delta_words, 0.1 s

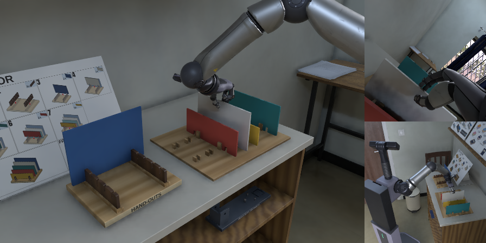R 122 390 940, 16 92 35, 75 -34 56, 17, tips 13 24 104, 20 53 105, 5 54 105, -8 34 55. Base. Camera 524, 0 44 90, 100 0 0

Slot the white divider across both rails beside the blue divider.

R left 6 down 11 near 6 tipaway 0 close 4t500502500i500500501m500499500r500500501
